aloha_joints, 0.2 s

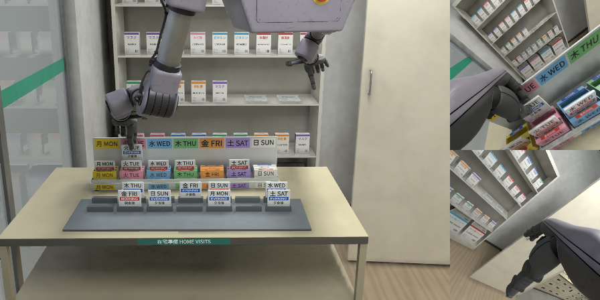R joints 65 13 7 124 25 -123, 768 -443 308, 25 -39 -89, 82 -40 41, 96, tips 15 -12 123, 26 105 124, 5 106 125, -16 106 122, -40 102 103. L joints 7 13 78 31 -44 -26, 536 336 151, 14 -3 -99, -96 25 -14, 0, tips 15 -39 124, 21 -54 125, 5 -54 125, -12 -42 56, -28 -40 51. Torso joints 805. Base. Camera -1300 515 700, 92 -26 -30, -27 -96 0
[0.128, 0.233, 1.368, 0.543, -0.762, -0.447, 0.00, 0.015, -0.039, 0.124, 0.021, -0.054, 0.125, 0.005, -0.054, 0.125, -0.012, -0.042, 0.056, -0.028, -0.040, 0.051, 1.137, 0.227, 0.122, 2.163, 0.440, -2.143, 1.00, 0.015, -0.012, 0.123, 0.026, 0.105, 0.124, 0.005, 0.106, 0.125, -0.016, 0.106, 0.122, -0.040, 0.102, 0.103, 0.805, 0.000, 0.000, 0.000]

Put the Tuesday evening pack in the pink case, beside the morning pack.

[0.124, 0.234, 1.367, 0.544, -0.756, -0.449, 0.00, 0.017, -0.052, 0.119, 0.020, -0.045, 0.122, 0.005, -0.049, 0.122, -0.012, -0.043, 0.056, -0.027, -0.040, 0.051, 1.137, 0.227, 0.121, 2.164, 0.440, -2.144, 1.00, 0.015, -0.012, 0.123, 0.026, 0.105, 0.124, 0.005, 0.106, 0.125, -0.016, 0.106, 0.122, -0.040, 0.102, 0.103, 0.805, 0.000, 0.000, 0.000]
